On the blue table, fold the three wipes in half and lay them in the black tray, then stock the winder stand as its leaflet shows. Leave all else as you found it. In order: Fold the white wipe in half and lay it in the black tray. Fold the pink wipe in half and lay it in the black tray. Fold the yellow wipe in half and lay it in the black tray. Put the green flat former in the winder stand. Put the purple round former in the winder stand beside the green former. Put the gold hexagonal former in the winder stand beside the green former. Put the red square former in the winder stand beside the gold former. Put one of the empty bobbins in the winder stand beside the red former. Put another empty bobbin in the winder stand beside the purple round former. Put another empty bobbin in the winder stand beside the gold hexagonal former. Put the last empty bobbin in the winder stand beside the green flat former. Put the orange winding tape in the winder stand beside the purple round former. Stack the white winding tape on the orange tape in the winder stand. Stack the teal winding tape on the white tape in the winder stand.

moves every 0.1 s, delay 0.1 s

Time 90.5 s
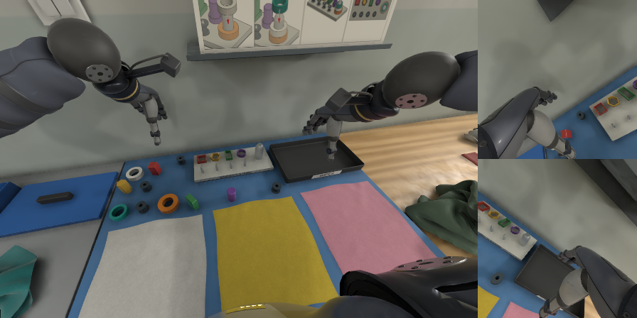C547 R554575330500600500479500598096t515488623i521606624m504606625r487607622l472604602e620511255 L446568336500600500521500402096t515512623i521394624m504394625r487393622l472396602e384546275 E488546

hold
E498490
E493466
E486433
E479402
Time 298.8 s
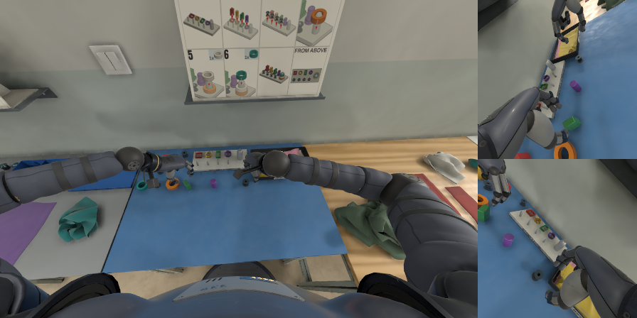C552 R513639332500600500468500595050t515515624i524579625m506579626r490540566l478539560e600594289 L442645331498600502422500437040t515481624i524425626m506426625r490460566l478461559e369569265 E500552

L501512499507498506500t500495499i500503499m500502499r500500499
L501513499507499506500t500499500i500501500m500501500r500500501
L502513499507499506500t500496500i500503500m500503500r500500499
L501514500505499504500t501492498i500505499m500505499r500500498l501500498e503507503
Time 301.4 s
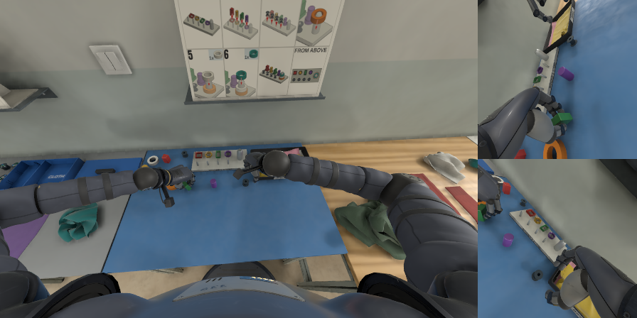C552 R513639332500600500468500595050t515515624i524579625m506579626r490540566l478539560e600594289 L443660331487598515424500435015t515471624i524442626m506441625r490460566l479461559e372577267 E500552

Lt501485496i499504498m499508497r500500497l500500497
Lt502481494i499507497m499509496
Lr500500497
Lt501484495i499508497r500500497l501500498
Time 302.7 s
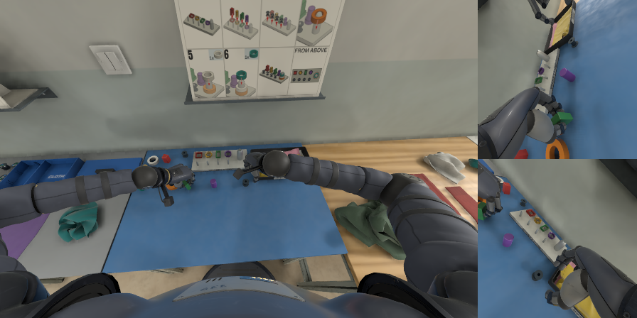C552 R513639332500600500468500595050t515515624i524579625m506579626r490540566l478539560e600594289 L443658332486598515424500435011t515469624i524442625m507443625r491459557l479460552e372576267 E500552

L508479510500506500500
L511482514500508500500r500498499l500499499
L512486517500509500500
L513488519500509500500
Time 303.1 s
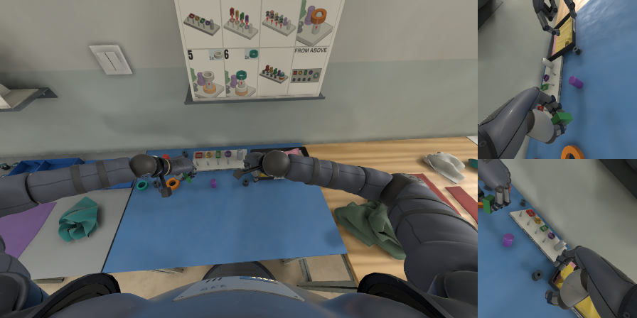C552 R513639332500600500468500595050t515515624i524579625m506579626r490540566l478539560e600594289 L446649336487598516419499441011t515469624i524442625m507443625r490458556l478459552e372572270 E500552

L514493520499509501500
L515497521499510502500
L516498521499511502500e517494525
L516499522500511501500
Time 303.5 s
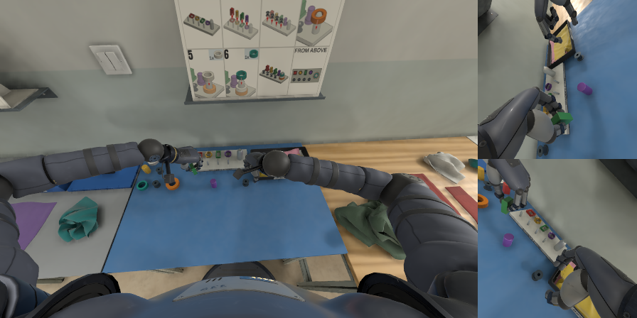C552 R513639332500600500468500595050t515515624i524579625m506579626r490540566l478539560e600594289 L452646345488598517411497454011t515468624i524442625m507443625r490457556l478458551e378570280 E500552

L515499522500510501500
L515499521499510502500
L515499522499511502500
L516499522500511502500
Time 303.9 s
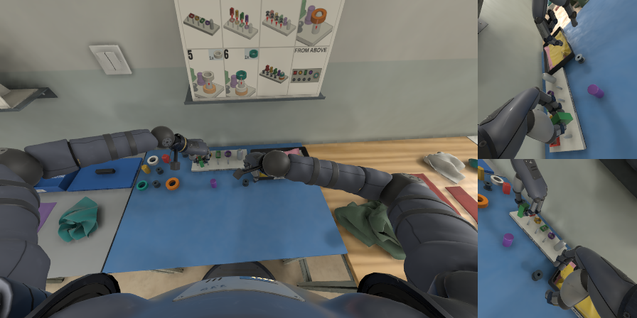C552 R513639332500600500468500595050t515515624i524579625m506579626r490540566l478539560e600594289 L459645354489598518405495469011t515468624i524442625m507443625r490457556l478458551e387570290 E500552

L516500521500510502500
R500500500 L515499521500510501500
L515500521499511501500
L515501521500510502500t502484495m499510495
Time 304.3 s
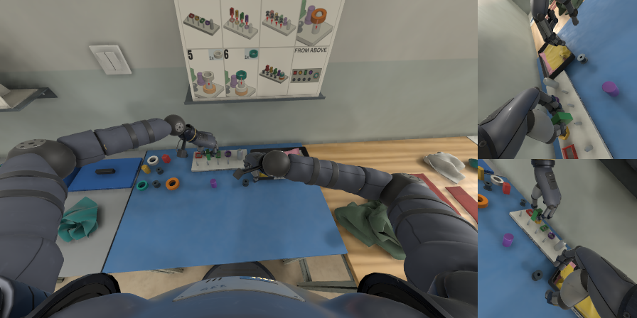C552 R513639332500600500468500595050t515515624i524579625m506579626r490540566l478539560e600594289 L466645364490598519401492485011t515468624i524442625m507443625r490457556l478458551e397573298 E500552

L515504521500508501500
L513507519500506501500
L510511514500504500500
L507512510501502500500e519506507
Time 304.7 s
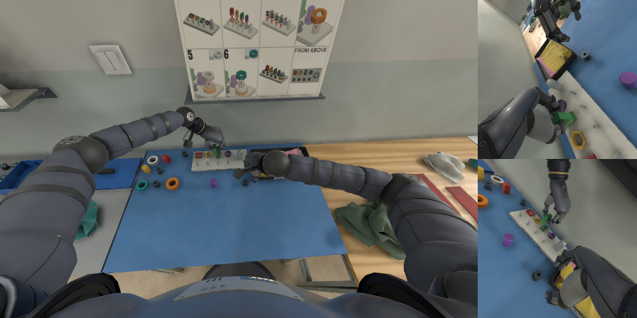C552 R513639332500600500468500595050t515515624i524579625m506579626r490540566l478539560e600594289 L472647373490598519400490498011t516469624i524442625m507443625r490457556l478458551e410577304 E500552

L504511505
L501508502
L500504501
hold
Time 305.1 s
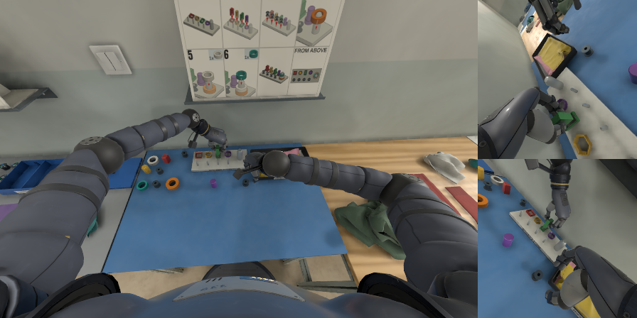C552 R513639332500600500468500595050t515515624i524579625m506579626r490540566l478539560e600594289 L475652376491598520400490500011t516469624i524442625m507443625r490457556l478458551e416579306 E500552

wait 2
L500500500
L500501500500499500500
L499502500500498501500
L499503500500498501500
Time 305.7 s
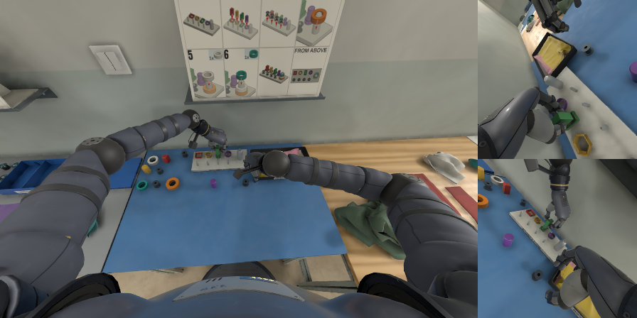C552 R513639332500600500468500595050t515515624i524579625m506579626r490540566l478539560e600594289 L475653377491598520400490499011t516469624i524442625m507443625r490457556l478458551e417580306 E500552

L500503500
L500504500
L500504500
L500504500
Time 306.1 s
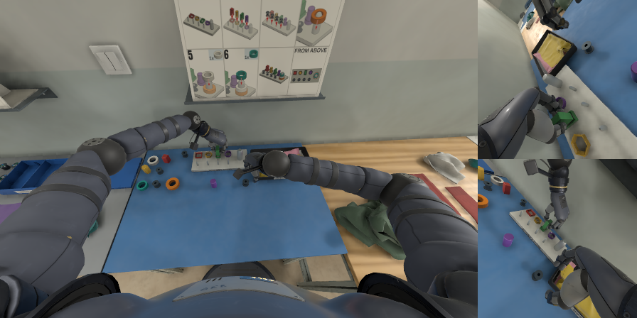C552 R513639332500600500468500595050t515515624i524579625m506579626r490540566l478539560e600594289 L474654377489597519401490497011t516469624i524442625m507443625r490457556l478458551e417580306 E500552

L500503500
L500503500
L500504500
L500504500
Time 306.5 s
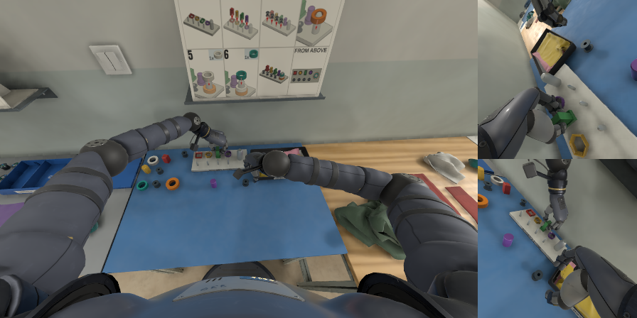C552 R513639332500600500468500595050t515515624i524579625m506579626r490540566l478539560e600594289 L474656377489598519401490497011t516469624i524442625m507443625r490457556l478458551e418581306 E500552

L500503500
L500502500
hold
hold
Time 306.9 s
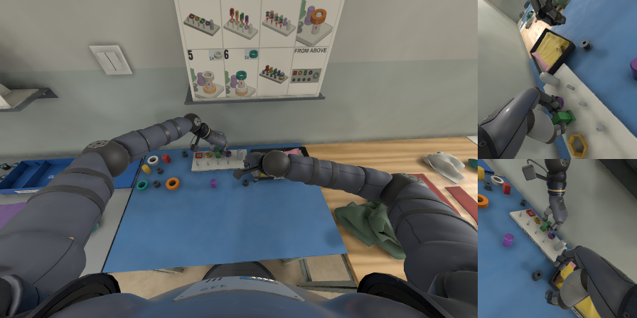C552 R513639332500600500468500595050t515515624i524579625m506579626r490540566l478539560e600594289 L474657377489597520401490497011t516469624i524442625m507443625r490457556l478458551e418582306 E500552

L500503500t501492498i499503499m499505498
Lt500499500i500499500m500500501
Lt500501500i500498500m500498500
Lt500502500i500497500m500497500
Lt500503499i500496500m500496499
Lt500507500i500492500m500489500r500501502l500501501
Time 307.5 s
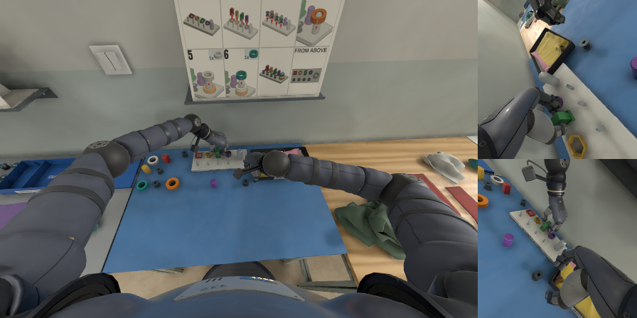C552 R513639332500600500468500595050t515515624i524579625m506579626r490540566l478539560e600594289 L474658377489597519401490497016t516471624i524439625m507441625r490457556l478458551e418582305 E500552

Li500492500r500503503l501503503
Lt499502500r500501505l500501504
Lm499498500r500501503l500501503
Lt499499500r500499505l500499504
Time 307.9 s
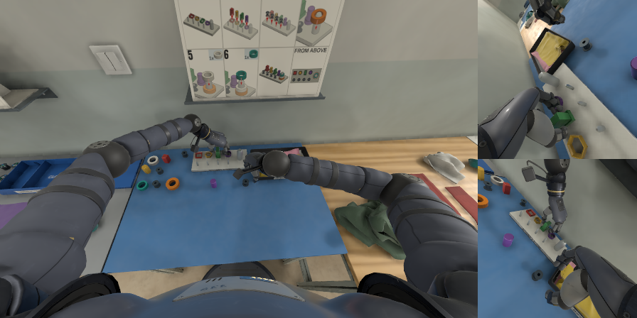C552 R513639332500600500468500595050t515515624i524579625m506579626r490540566l478539560e600594289 L474658377489597519401490497031t516476624i524431625m507431625r490459560l478460554e419582306 E500552

L499494499r500501505l501501504
L498486497r500501505l501501504
L495478494
L490474491500499500500e477482496
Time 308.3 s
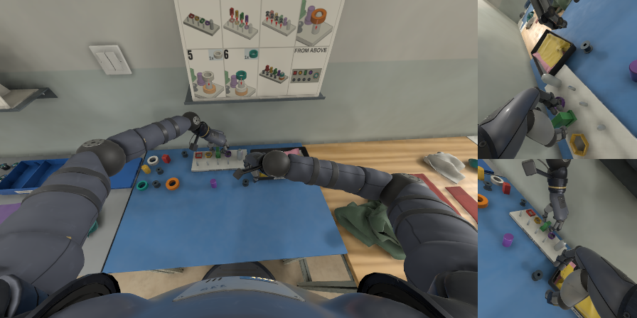C552 R513639332500600500468500595050t515515624i524579625m506579626r490540566l478539560e600594289 L474654376489597520401490497030t515476624i524431625m506431625r490460565l479461559e416581305 E500552

L483476490500495499500e472482493
L476485490499490497500e469488488
R497500500t500503500i500499500m500498499 L471492490498486496500t500508500i500492500m500492500
R492501501t500507500i500497500m500496499r500500498l501500498 L469496490498485495500
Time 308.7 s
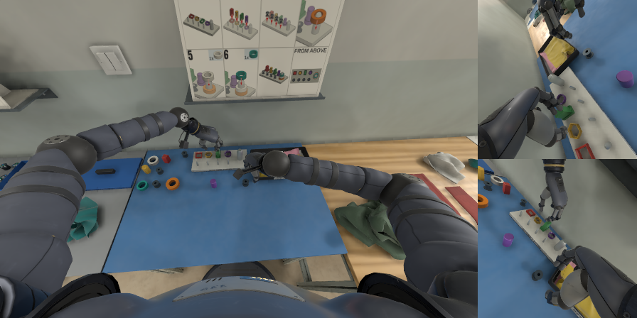C552 R513639332500600500468500595050t515515624i524579625m506579626r490540566l478539560e600594289 L465645372490598518401492487031t515476624i524431625m506431625r490460566l479461559e404574302 E500552

R486502501t500502500i500499500m500498499r500500501l501500500e487501509 L468498490499485495500
R481503501t500506500i500497500m500497500r500500499l500500499 L467498490499485496500
R479503501t500497500i500500501m500501500r500500501l500500501 L467498491498485496500
R478504500 L468498491498485496500e477493479
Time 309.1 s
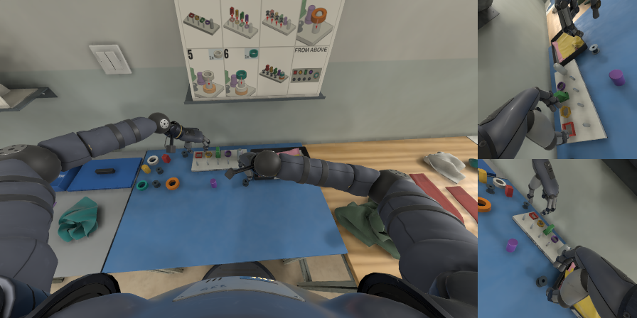C552 R506640333500600500468500595041t515520624i524577625m506576625r490540565l479539559e595595292 L451643367493599514407498464046t515484624i524423625m506423625r490460566l479461559e390572293 E500552

R478504500499500500500i500501500 L468498490499485496500e478492479
R478504501 L468498490499484496500
R478504501 L467499490498484496500
R478504501 L467498491498485496500
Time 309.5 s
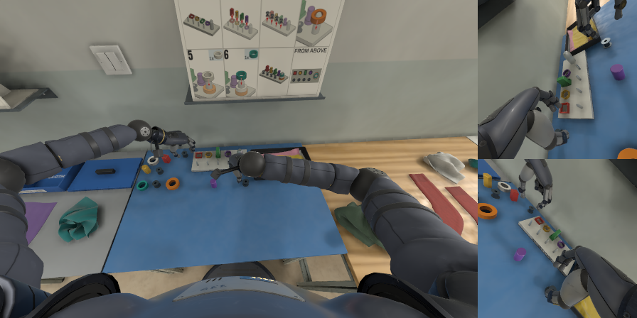C552 R496642333500600499468501595046t515516624i524577625m506577625r490540566l479539560e585598296 L437643363496599511418503442046t515484624i524423625m506423625r490460566l479461559e380569283 E500552

R478504501 L467499491499485496500
R478503500 L468501491499485497500
R479503500 L467502492498485499500
R479504501 L467502492497485499500e490492484
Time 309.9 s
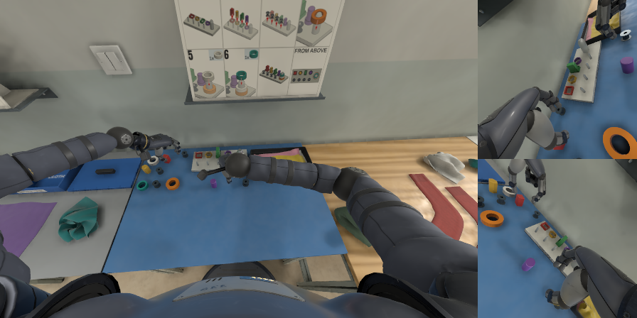C552 R486644333500600499468501595046t515516624i524577625m506577625r490540566l479539560e576600298 L422643359499600508434506425046t515484624i524423625m506423625r490460566l479461559e373568273 E500552

R479505501e479500505 L467503493498484499500
R480506501 L467503493498484500500
R482509501 L466503493497484500500
R484514500 L466503493498484499500
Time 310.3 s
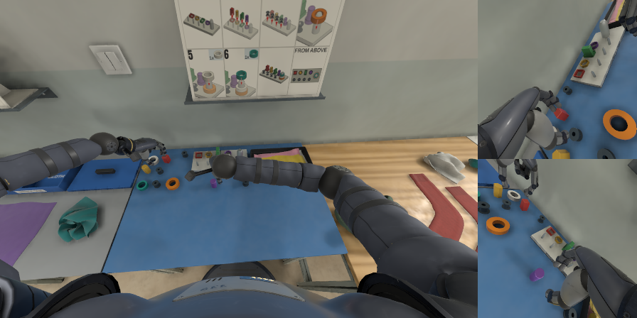C552 R477646334500600499468501595046t515516624i524577625m506577625r490540566l479539560e567601300 L407644355499600504455503411046t515484624i524423625m506423625r490460566l479461559e369565266 E500552

R488516501 L468504493498485499500
R492518501 L471503493498487500500
R495519500500500500500 L476502495499489500500
R498518500 L484501497499492500500
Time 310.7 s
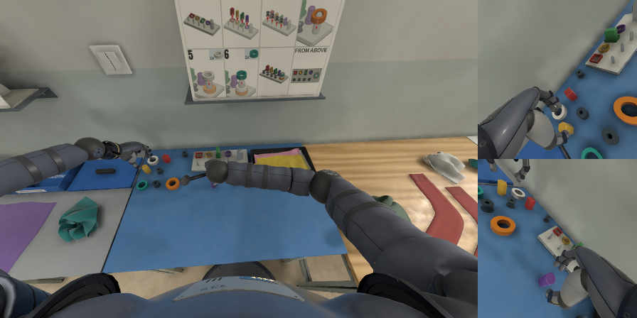C552 R472654334500600499468501595046t515516624i524577625m506577625r490540566l479539560e561604298 L393646352500600501475501403046t515484624i524423625m506423625r490460566l479461559e367564260 E500552

R500515500 L490500498499496500500
R501511500 L496500499
R500507500
hold
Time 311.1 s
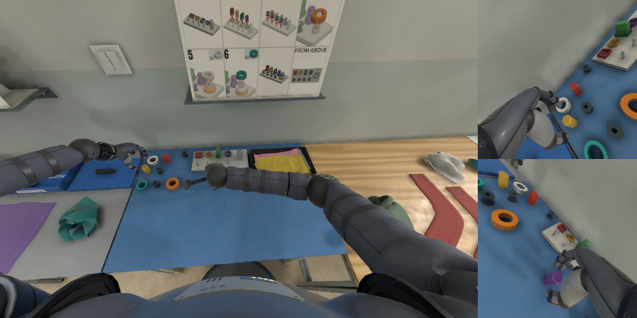C552 R472660334500600499468501595046t515516624i524577625m506577625r490540566l479539560e560606296 L389646352500600500481500402046t515484624i524423625m506423625r490460566l479461559e366564258 E500552

hold
hold
Rt500505500i500495500m500496500 L501500500500499500500
hold
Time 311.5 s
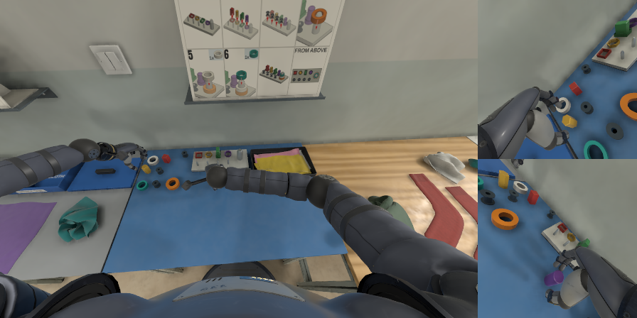C552 R472660334500600499468501595046t515516624i524577625m506577625r490540566l479539560e560607296 L389646352500600500481500402046t515484624i524423625m506423625r490460566l479461559e366564258 E500552

Ri500495500m500496500
Rt500504500i500495500m500496500
Ri500495500m500496500
Rt500503500i500495500m500496500
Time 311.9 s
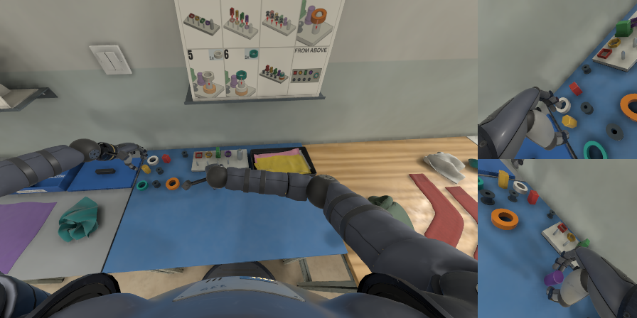C552 R472660334500600499468501595035t515522624i524571625m506572625r490540566l479539560e560607296 L390646352500600500481500402046t515484624i524423625m506423625r490460566l479461559e366564258 E500552

Rt500503500i500495500m500496500
Rt500503500i500495500m500496500
Rt500504500i500495500m500496500
Rt499504500i500495500m501496500
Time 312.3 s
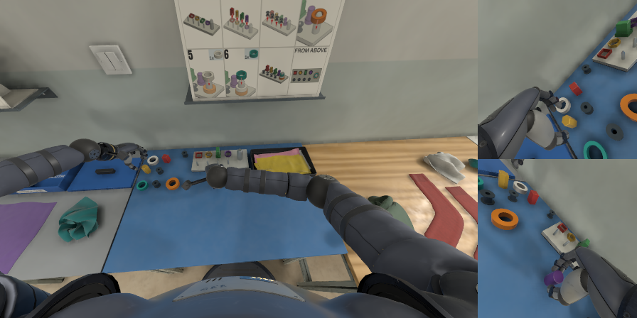C552 R472660334500600499468501595026t516525624i524564625m506567625r490540566l479539560e560607296 L390646352500600500481500402046t515484624i524423625m506423625r490460566l479461559e366564258 E500552

Rt499504500i500497500m501496500
Rt500499500i500500499m500496500
Rm500496500
Rt500505499i499496499m500499500
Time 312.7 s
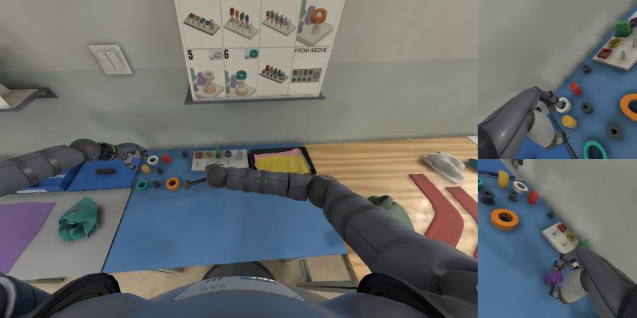C552 R472660334500600499468501595022t515526625i524563625m506563625r490540566l479539560e560607296 L390646352500600500481500402046t515484624i524423625m506423625r490460566l479461559e366564258 E500552

Rt501513497i499493499m500498499r500500498l500500498
Rr500500497l501500497
Rt501512497i499493498m499496498
Rt501512497i499492498r500500497l501501497
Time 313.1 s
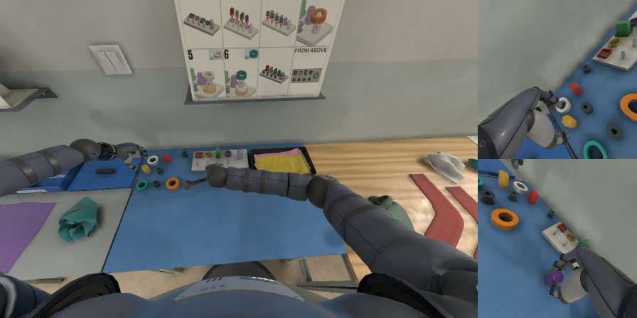C552 R472660334500600499468501595020t515528624i524562626m506563625r490540564l479539558e560607296 L390646352500600500481500402046t515484624i524423625m506423625r490460566l479461559e366564258 E500552

Rt501512497m500495498r500500497
Rl500500498
Rt502513497r500500497l500500498
Ri498492497l500500498
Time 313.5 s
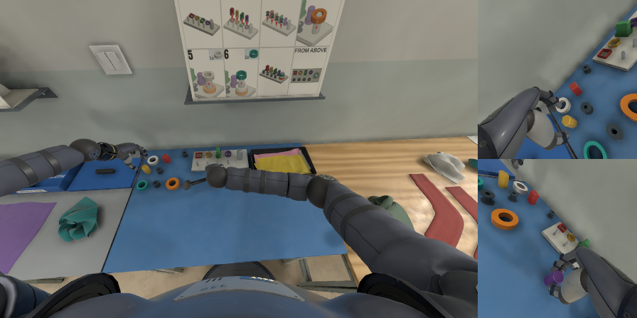C552 R472660334500600499468501595019t514528624i524562626m506562625r490540560l479540555e560607296 L390646352500600500481500402046t515484624i524423625m506423625r490460566l479461559e366564258 E500552

Rr500501497l500501498
R501497500t502514496i498491497l500501498
R501491500l500501498e501494504
R501484502t502515496m500495498r500501499e501491507
R501480504l500501499
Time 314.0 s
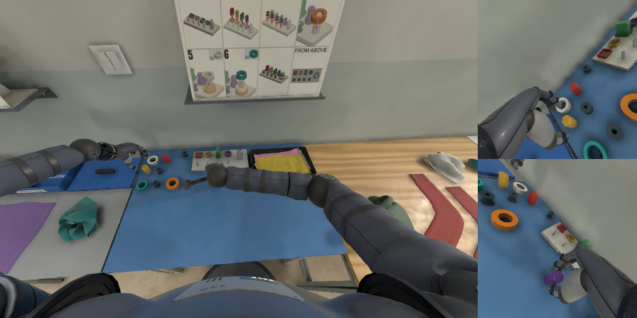C552 R472659334500600499468501595019t515528624i524562625m506562625r490541557l478541552e560606297 L390646352500600500481500402046t515484624i524423625m506423625r490460566l479461559e366564258 E500552

R502479508t502516496i498490497m499494498r499501499
R504480513r499501499
R506484517
R507486520i499489496m500494497r500501499
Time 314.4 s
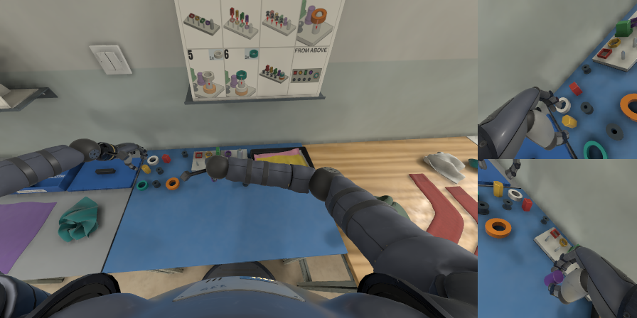C552 R473650338500600499468501595019t515528624i523562626m506562625r490542556l478542551e561602300 L390646352500600500481500402046t515484624i524423625m506423625r490460566l479461559e366564258 E500552

R507490521
R507493522501499500500
R508497523 L500501500500501500500t500496500i499501500m500501500
R508498523500499500500e502491505 L500503501500503500500t500493499i499503500m500503499r500500498l500499498
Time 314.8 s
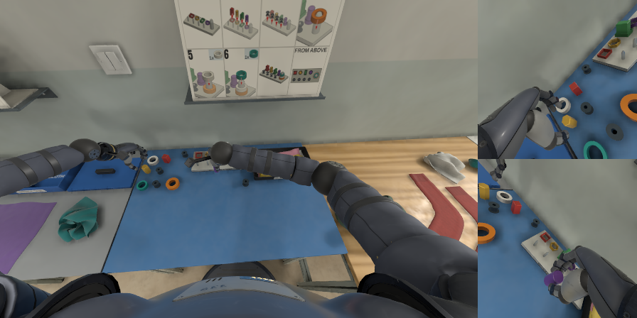C552 R476645347500600500467501594018t514528624i524561625m506561624r490543556l478542551e562598302 L390646352500600500481500402046t515484624i524423625m506423625r490460566l479461559e366564258 E500552

R508499524500498499500e502490505 L500507502500504500500t500499500i500501500m500501500r500500501l500500501
R509500524e501492504 L499509503500505500500r500500501l500500501
R508499524501499500500 L499510504500506500500r500500501
R508499524501499500500 L500510504500505500500
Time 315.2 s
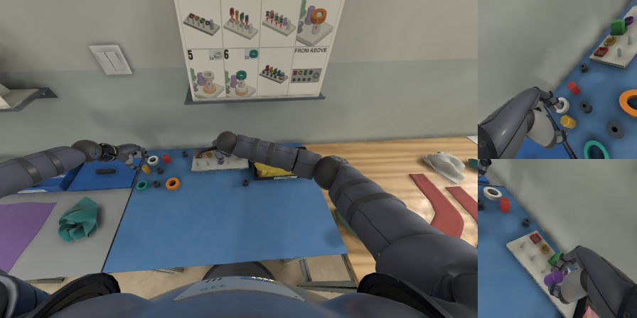C552 R480645358501600500465501594018t514528624i524561625m506561624r490543556l478542551e563594304 L389649352500600500476500403042t515481624i524424625m506424625r490460566l479461560e367565260 E500552

R508500523500499500500 L500511502500504500500
R508500523500499500500 L500511501
R508502523501499500500 L500511500
R507505522501499500500 L500511500
